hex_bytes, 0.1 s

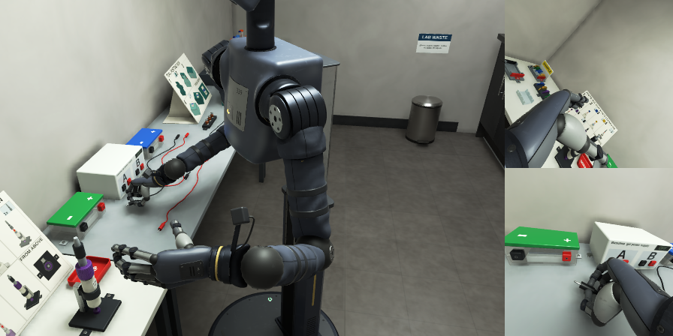R -441 853 1227, -40 88 -26, -78 -17 61, 0, tips 19 36 105, 19 56 107, 6 45 62, -10 43 56, -22 42 50. L -200 488 596, -67 6 74, 74 2 67, 96, tips 15 12 123, 21 -106 124, 4 -106 125, -13 -107 122, -28 -104 102. Base. Camera 885, -1 50 87, 100 2 0

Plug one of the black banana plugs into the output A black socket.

7C78387C476B7D18B0FFF7FA7E28237F381C81B800800800800800800800800800800800800800800800000800800800800800800800800800800800800800800800800800800
